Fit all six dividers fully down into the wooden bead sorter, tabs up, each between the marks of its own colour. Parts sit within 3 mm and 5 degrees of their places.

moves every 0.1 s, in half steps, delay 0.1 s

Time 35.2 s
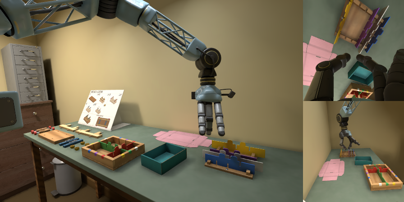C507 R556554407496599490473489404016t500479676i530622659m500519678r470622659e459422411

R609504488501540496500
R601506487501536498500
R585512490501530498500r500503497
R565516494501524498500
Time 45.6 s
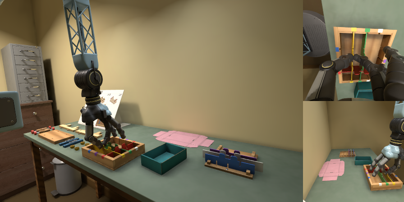C507 R440566416508599508562489578000t500488675i530594676m500508678r470595676e425383398

Rt500512495m500480490
R500498500t500506498m500490496
Rt500499500m500499500
R500498500m500501500
hold
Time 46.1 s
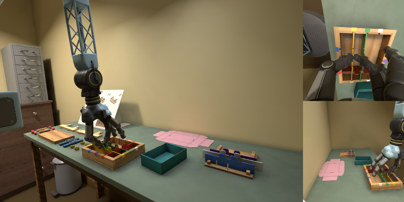C507 R440566416508599508562489578000t500487675i530594676m500509678r470595676e425383398

Rt500500499m500500499
R500496500t500499499m500501499
R500488500t500494500i500504498m500506500r500504498
R503476499t500491501i500516491m500509500r500515492
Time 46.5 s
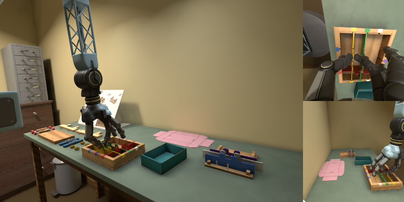C507 R440566416508599508562489578002t500486675i530594676m500511678r470595676e424383397

R516460495t500493501i500517491m500507500r500520488
R535450489t500497500i500516490r500519488
R563458481i500514490m500501500r500515489
R589476473499500502500t500501500i500513490e550486449
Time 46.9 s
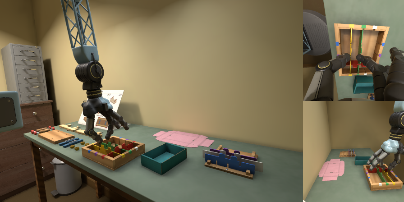C507 R444558415508599509562488578017t500479676i530611668m500519678r470613665e423376389

R605490469r500506495e561500457
R612494466i500505496r500504497e566506459
R617496465e568510459
R619500464e568514459
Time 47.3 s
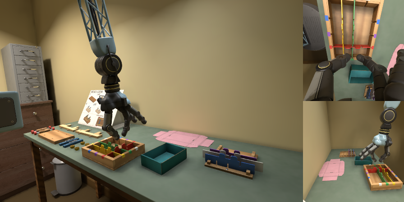C507 R465554409507599508562489578016t500479676i530623658m500519678r470624658e436375379

R621502464500500500500e566518459
R619500464
R619498464
R619500464
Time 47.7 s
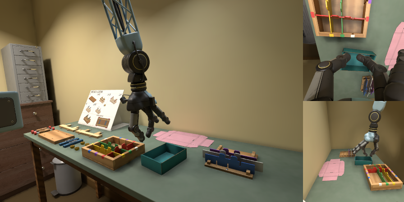C507 R492554401506599508561489578016t500480676i530624657m500519678r470625657e450379369

R621500464
R621500464
R619500464
R619502464500500500500
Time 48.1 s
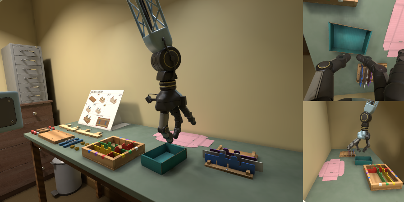C507 R518554393506599508562490578016t500480676i530624657m500519678r470625657e463385361

R617502465
R612504467
R596510471
R577514477
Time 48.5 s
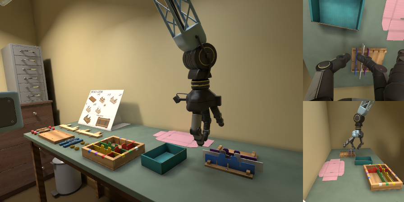C507 R544554386506599508562490578016t500480676i530624657m500519678r470625657e475393355

R549518485
R523518493
R507514498
hold
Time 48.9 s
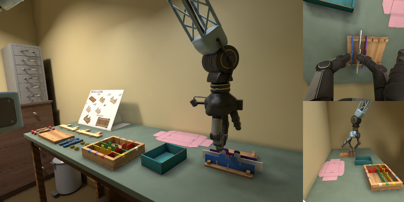C507 R556558382506599508562490578016t500480676i530624657m500519678r470625657e482400352

hold
hold
hold
R498510499t500502500m500499500
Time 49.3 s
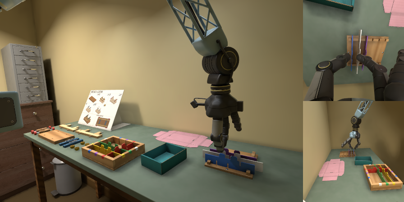C507 R556559382506599508562489578016t500480676i530624657m500519678r470625657e483401352

R498518499500498500500t500501500
R500522500t500503499i500499501m500495498r500499501
R500520500t500501500i500501499m500499500r500500499
R500516500t500502501m500497501
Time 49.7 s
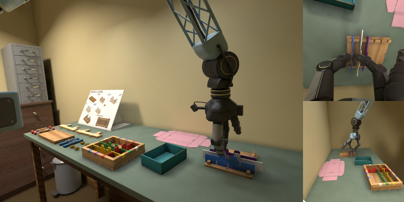C507 R556563382506599508561490579012t500481675i530624658m500516677r470625657e484403352

R502514501t500504499i500499501m500495499r500499501
R501512503t500500501i500501500m500500501r500503497
R501510503t500501500m500498500
Rm500501501
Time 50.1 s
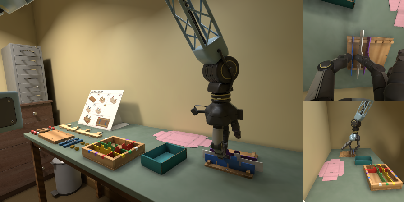C507 R556566382506599508561490579008t500483676i530625657m500514678r470622660e486405353

Rr500505496
Rr500503497
Rr500503497
Rt500502500m500498500
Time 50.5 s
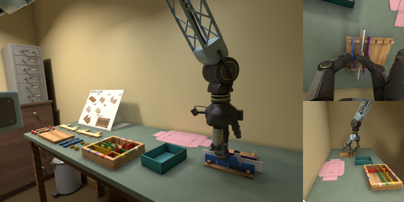C507 R557566383506599508561489579007t500483676i530624658m500514678r470624658e486405353

R498502499t500505500m500495500
R499504497
Rt500505500m500495500
Rt500502499m500497498
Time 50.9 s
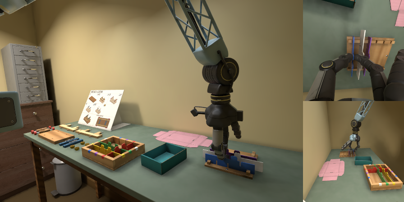C507 R556567382506599508561489579001t500487676i530624658m500511678r470625657e486406353

Rt500506497i500498502m500488495r500495504
R500498500t500511494i500494505m500481490r500493506
R500488500t500513494i500490508m500479490r500493506
R500476500t500513494m500479490r500492506
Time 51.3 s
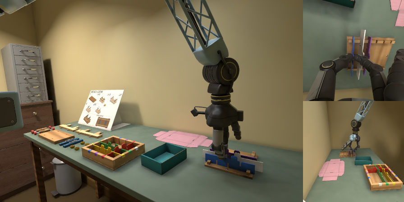C507 R556566382506599508561490579000t500488675i530620661m500509677r470620661e486406353

R500454500i500492506r500492506
R495436503i500492505r500492506
R471430511500490500500i500492505r500492505
R442438521500478500500i500492505r500492505
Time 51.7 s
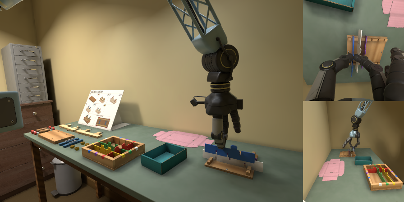C507 R555555383507599509560489579000t500488675i530609669m500509677r470611668e482400352

R418458530499468502500i500492505r500492505
R401480537499462502500i500492504r500492505
R396494541499460502500
R394498541499458502500
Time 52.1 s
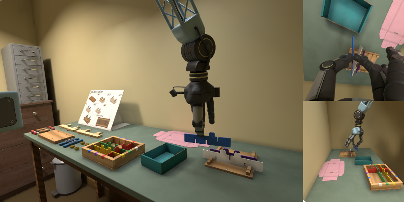C507 R537548390504599510539489592000t500488675i530600674m500509677r470601674e472388350

R394498539499458502500i500496502r500499500
R394500539501460503500
R396500539501460503500
R396500539499460502500r500497501
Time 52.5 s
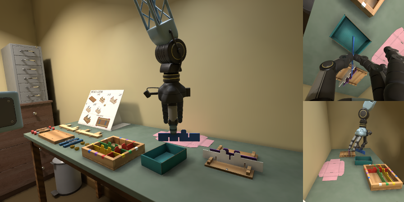C507 R513548398501599511509489599000t500488675i530596676m500509677r470599675e465382351

R394500541499458502500
R394500541499458504500
R396500539499460504500
R396500541501460503500
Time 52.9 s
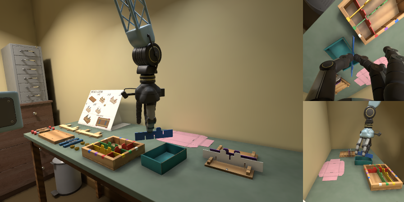C507 R490548407497600509477490597000t500488675i530595676m500509677r470596676e458378355

R396500541501460503500
R396498541499460502500
R396500541499460502500
R396502539499460502500
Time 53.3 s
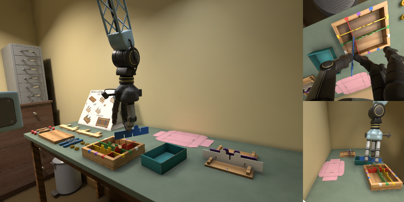C507 R467547416494600508449490585000t500488675i530595676m500509677r470596676e451376361

R401502537499462502500
R409506533499464502500
R425510528501470503500
R444514522501478503500e486508535
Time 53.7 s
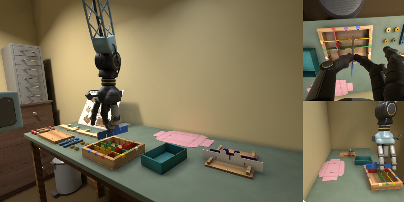C507 R446549423491600505427490568000t500488675i530595676m500509677r470596676e445375369

R471518511e494510532
R490518505500498500500e504512520
R500512500
hold
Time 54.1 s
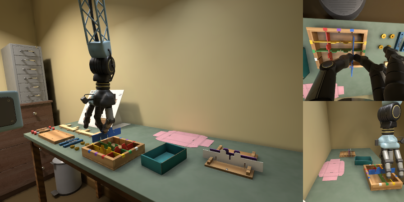C507 R441552426491599504423490562000t500488675i530595676m500509677r470596676e443377376

hold
hold
hold
hold
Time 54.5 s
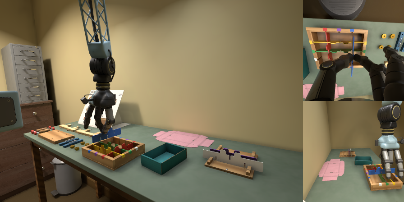C507 R441552426491599505423490563000t500488675i530595676m500509677r470596676e443378376

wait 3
R499502497
R497506495499498502500
R497508495
R497508495501500503500
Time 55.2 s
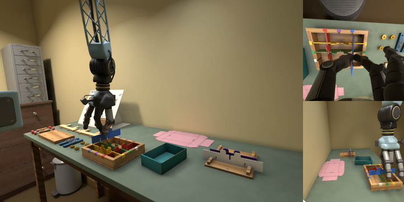C507 R440553425490599504422489562000t500488675i530595676m500509677r470596676e444378376

R496508494501500503500
R496508492
R497510495499498502500
R497510497
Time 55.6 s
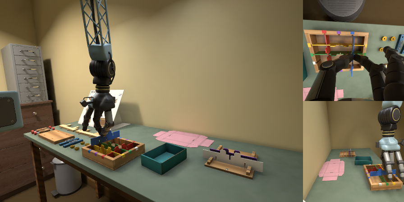C507 R439555424488599505422488562000t500488675i530595676m500509677r470596676e446379376

R501510498
R500510500
R500512500
R500510500503500499500
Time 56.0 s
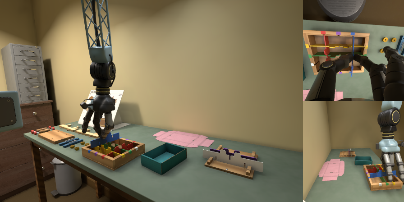C507 R439558423488599504422488561000t500488675i530595676m500509677r470596676e448381378

R501506503508500496500
R499504502508500494500
R500506500
R500508500
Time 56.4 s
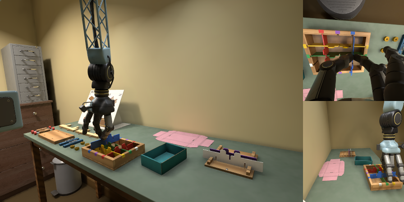C507 R439559424491599508422487561000t500488675i530595676m500509677r470596676e446382380

R500508500
R500508500
R500510500
R500510500
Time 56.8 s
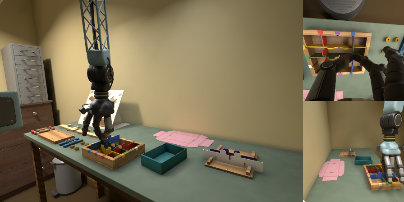C507 R439561423490599508422487561000t500488675i530595676m500509677r470596676e446382381

R500512500
R500512500
R500512500
R500510500
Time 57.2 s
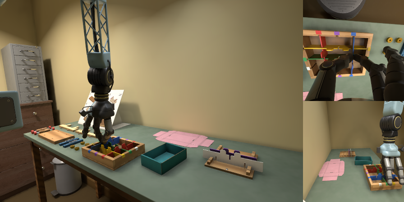C507 R439564423490599508422487561000t500488675i530595676m500509677r470596676e447384384

R500510500
R500512500
R500512500501500498500
R500508500
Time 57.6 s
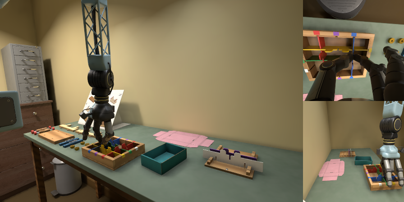C507 R439566423491599509422487561000t500488675i530595676m500509677r470596676e447386386

hold
hold
Rt500509496m500485493r500499500
Rt500503499m500496498
R500498500t500499500m500501500r500501500
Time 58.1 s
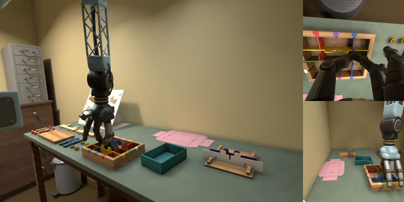C507 R439567423491599509422488561000t500488675i530595676m500509678r470595676e447386387

Rr500501500
Rt500499500
R500498500t500499500m500500499
R500488500t500497500m500503500
